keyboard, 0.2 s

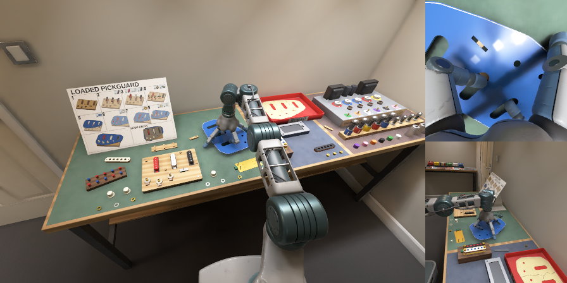R 72 652 689, 1 100 0, 49 0 -87, 50, tips 0 -34 130, 124 0 138, 0 35 130, -124 0 138. Base. Head -3 44. Camera 650, 0 69 72, 100 0 0

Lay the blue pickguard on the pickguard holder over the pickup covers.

> x8 thumb 0 5 -2 index -3 0 3 middle 0 -7 -4 ring 3 0 3
